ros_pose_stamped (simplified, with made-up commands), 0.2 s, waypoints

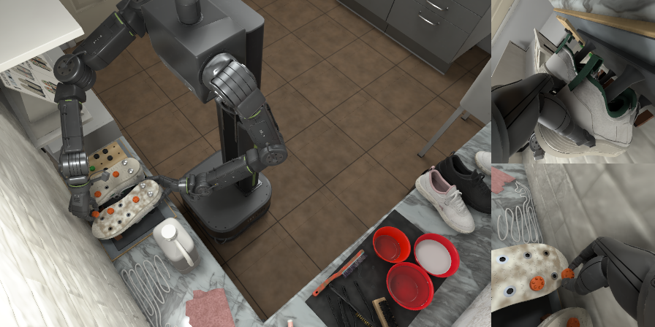R 569 79 202, -9 -2 -100, 78 62 -9, 8, tips 12 25 104, 13 53 106, 6 38 53, -9 35 47, -18 35 43. L 394 97 126, 100 0 6, 0 100 1, 68, tips 13 7 104, 18 -71 106, 4 -77 106, -10 -78 103, -22 -79 90. Base. Camera 463 710 1271, -32 -37 -87, -76 65 0
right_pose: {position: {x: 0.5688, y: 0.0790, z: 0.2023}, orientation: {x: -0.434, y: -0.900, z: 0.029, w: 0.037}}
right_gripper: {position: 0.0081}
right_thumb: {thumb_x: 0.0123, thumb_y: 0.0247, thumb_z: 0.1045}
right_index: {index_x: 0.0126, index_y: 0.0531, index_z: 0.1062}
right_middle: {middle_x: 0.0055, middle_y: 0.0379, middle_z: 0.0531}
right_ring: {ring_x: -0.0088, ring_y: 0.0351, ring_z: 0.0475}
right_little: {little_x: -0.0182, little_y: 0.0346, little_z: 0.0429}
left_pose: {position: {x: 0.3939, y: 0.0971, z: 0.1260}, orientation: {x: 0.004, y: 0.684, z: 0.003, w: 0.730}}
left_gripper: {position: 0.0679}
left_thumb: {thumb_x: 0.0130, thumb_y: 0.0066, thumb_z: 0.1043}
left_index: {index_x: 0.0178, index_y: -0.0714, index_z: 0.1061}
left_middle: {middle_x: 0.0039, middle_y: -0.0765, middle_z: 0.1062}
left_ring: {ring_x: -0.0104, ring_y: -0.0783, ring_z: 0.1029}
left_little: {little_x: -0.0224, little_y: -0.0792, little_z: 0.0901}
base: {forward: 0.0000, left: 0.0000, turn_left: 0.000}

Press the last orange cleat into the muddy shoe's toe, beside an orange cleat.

right_pose: {position: {x: 0.5691, y: 0.0876, z: 0.2008}, orientation: {x: -0.425, y: -0.904, z: 0.026, w: 0.035}}
right_gripper: {position: 0.0000}
right_thumb: {thumb_x: 0.0133, thumb_y: 0.0389, thumb_z: 0.1000}
right_index: {index_x: 0.0152, index_y: 0.0379, index_z: 0.1011}
right_middle: {middle_x: 0.0055, middle_y: 0.0373, middle_z: 0.0537}
right_ring: {ring_x: -0.0085, ring_y: 0.0348, ring_z: 0.0476}
right_little: {little_x: -0.0178, little_y: 0.0346, little_z: 0.0428}
left_pose: {position: {x: 0.3943, y: 0.0971, z: 0.1260}, orientation: {x: 0.005, y: 0.684, z: 0.003, w: 0.729}}
left_gripper: {position: 0.0532}
left_thumb: {thumb_x: 0.0101, thumb_y: -0.0245, thumb_z: 0.1063}
left_index: {index_x: 0.0167, index_y: -0.0532, index_z: 0.1038}
left_middle: {middle_x: 0.0047, middle_y: -0.0617, middle_z: 0.1046}
left_ring: {ring_x: -0.0100, ring_y: -0.0741, ring_z: 0.1031}
left_little: {little_x: -0.0232, little_y: -0.0788, little_z: 0.0903}
base: {forward: 0.0000, left: -0.0001, turn_left: 0.000}
